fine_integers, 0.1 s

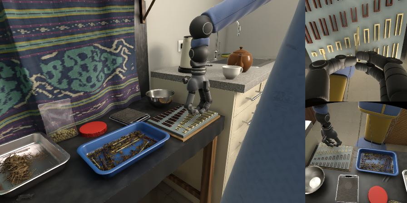R 594 -210 58, -5 1 -100, 9 -100 -1, 0, tips 0 -10 159, 15 9 160, -15 8 161. Base. Camera 49 311 385, 83 -45 -34, -49 -87 -4
59409,-21004,5804,-31290,-1459,700,0,0,-1043,15915,1517,855,16048,-1517,831,16085,0,0,0

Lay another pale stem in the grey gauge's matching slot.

59640,-24902,5343,-31215,-3648,843,0,0,-760,15776,1517,640,15926,-1517,529,15940,-1,7,-1
